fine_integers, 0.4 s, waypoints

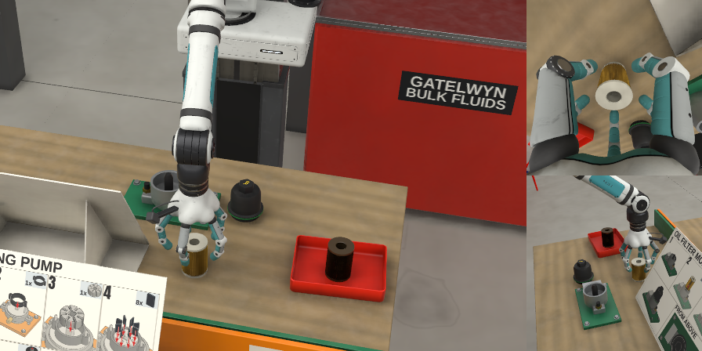R 714 57 74, -1 -1 -100, -99 13 1, 89, tips 0 -52 147, 50 -16 147, 31 42 147, -31 43 147, -50 -16 147. Base. Camera 2081 373 1304, -80 -10 -60, -16 99 4
71365,5714,7399,20673,-23543,0,8901,0,-5163,14679,5021,-1636,14676,3076,4244,14676,-3135,4333,14707,-4979,-1616,14661,0,0,0

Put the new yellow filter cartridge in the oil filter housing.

71294,5699,6478,20693,-23564,23,5388,0,-3348,14684,3263,-1096,14684,1961,2718,14684,-2022,2779,14717,-3230,-1020,14669,-6,-12,0
